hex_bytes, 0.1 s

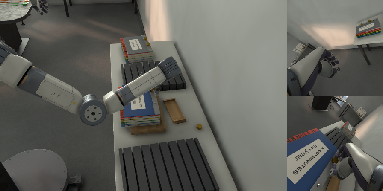R 45 719 864, -1 100 3, -35 -3 94, 10, tips 17 28 106, 18 63 107, 6 44 73, -10 40 65, -21 39 59. L -545 536 1319, 12 99 13, -67 17 -73, 10, tips 15 -35 124, 21 -59 126, 4 -60 125, -12 -60 121, -28 -62 109. Base. Camera 818, 0 65 76, 100 0 0

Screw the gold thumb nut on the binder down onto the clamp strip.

8008008008027FC80EFFF7FF8147F78027EB7FA8008017ED8007FD7F0800800800800800800800800800E4F800800800800800800800800800800800800800800800800800800
